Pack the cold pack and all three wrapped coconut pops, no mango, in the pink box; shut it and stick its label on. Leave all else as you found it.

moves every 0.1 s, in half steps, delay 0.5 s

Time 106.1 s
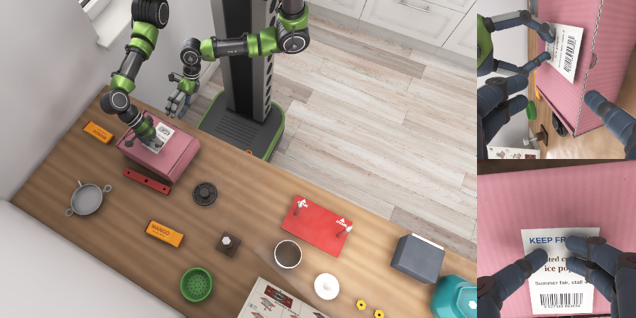C567 R402767380500600499414500550018t500482644i512517645m488516645e411698471 L426756405455547424524588541055t500537646i512464646m488464647e530700444

R523510544 L541478483
R523510544 L521488491
R520510538
R515510532
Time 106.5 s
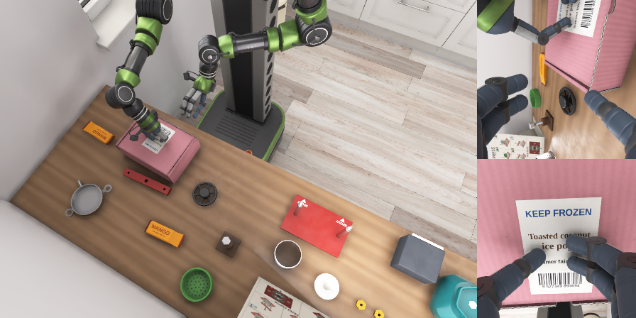C567 R406767386500600499414500550020t500481645i512518646m488517646e413699477 L442748399455548424524588541056t500537646i512464646m488464647e545696447

R510508522 L502500501
R505508515
hold
hold
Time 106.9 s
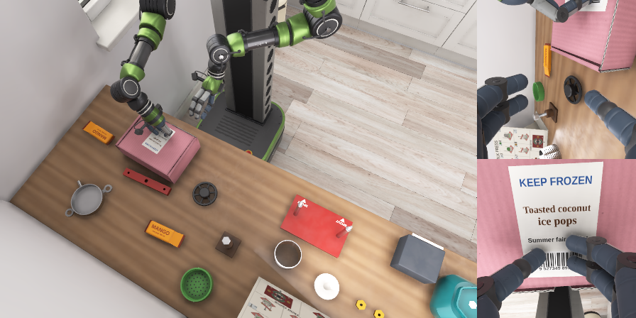C567 R409767392500600499414501551020t500480645i512518646m488517646e415700483 L449744396455547424524588541056t500537646i512464646m488464647e552693452

hold
hold
hold
L499498504
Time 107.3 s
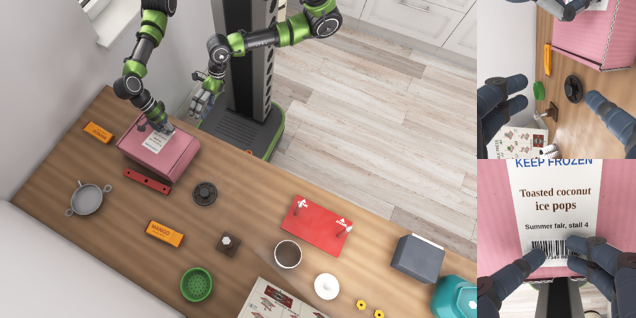C567 R410767394500600499414501550020t500480645i512518646m488517646e416700487 L449744396455547424524588540056t500537646i512464646m488464647e552692452

hold
L499498504
L500500503
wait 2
R502496507t500498501i500503501m500503501
R499482507t500492501i500509501m500509501
R492454503t500485501i500516501m500516501
R481426497t500485500i500516500m500516500
R467404490
R455396485
